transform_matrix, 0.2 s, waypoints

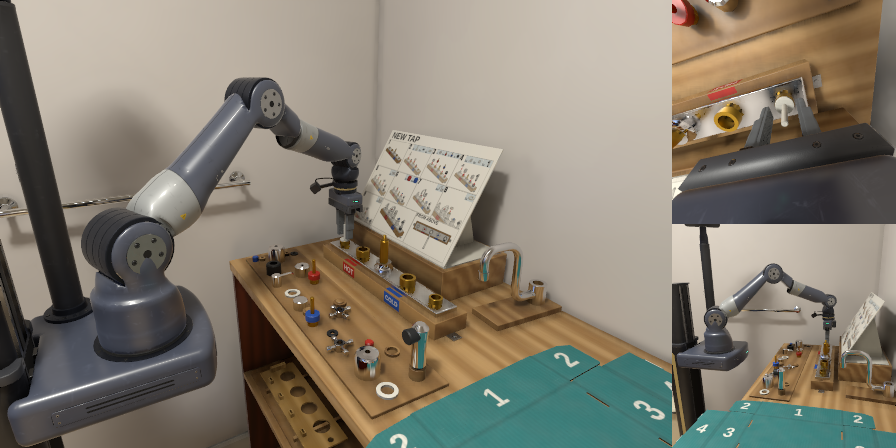R 614 231 88, 0 0 -100, -1 100 0, 36. Base. Camera 51 -730 510, 46 82 -34, 87 -49 -1
matrix: -1.000 -0.010 -0.004 0.614 -0.010 1.000 0.000 0.231 0.004 0.000 -1.000 0.088; gripper: 0.036
base: 0.000 0.000 0.000

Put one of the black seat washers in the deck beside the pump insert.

matrix: -1.000 -0.010 -0.004 0.614 -0.010 1.000 0.001 0.232 0.004 0.001 -1.000 0.094
base: 0.000 0.000 -0.001
